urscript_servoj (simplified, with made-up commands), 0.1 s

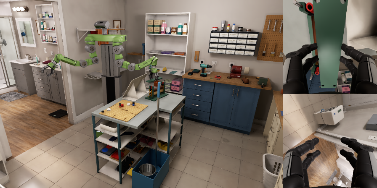R joints 38 -17 86 49 25 -86 25, 546 -553 332, 56 -43 -70, 56 -43 71, 53, tips 19 -34 146, 18 35 146, -18 35 146, -18 -34 146. L joints 90 6 55 57 105 164 79, 84 668 230, 0 0 -100, -45 -89 0, 53, tips 19 33 146, 18 -36 146, -18 -36 146, -18 33 146. Torso joints 821. Base. Camera 2355 1092 896, -91 -23 -35, -25 97 1
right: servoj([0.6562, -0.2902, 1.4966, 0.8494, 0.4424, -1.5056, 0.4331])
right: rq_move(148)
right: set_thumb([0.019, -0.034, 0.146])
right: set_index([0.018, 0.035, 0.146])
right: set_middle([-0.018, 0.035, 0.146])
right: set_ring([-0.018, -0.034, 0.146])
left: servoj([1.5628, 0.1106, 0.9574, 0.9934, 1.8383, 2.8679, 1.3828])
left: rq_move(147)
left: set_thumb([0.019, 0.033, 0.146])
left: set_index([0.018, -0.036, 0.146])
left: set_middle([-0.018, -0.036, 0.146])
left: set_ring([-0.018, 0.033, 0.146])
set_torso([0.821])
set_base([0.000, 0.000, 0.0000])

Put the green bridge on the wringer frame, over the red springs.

right: servoj([0.6564, -0.2894, 1.4965, 0.8487, 0.4426, -1.5058, 0.4330])
right: rq_move(147)
left: servoj([1.5363, 0.1904, 0.9061, 0.9457, 1.9077, 2.7804, 1.4814])
left: rq_move(178)
left: set_thumb([0.019, 0.003, 0.135])
left: set_index([0.018, 0.007, 0.130])
left: set_middle([-0.018, 0.007, 0.129])
left: set_ring([-0.018, -0.008, 0.129])
set_base([0.000, 0.000, -0.0001])
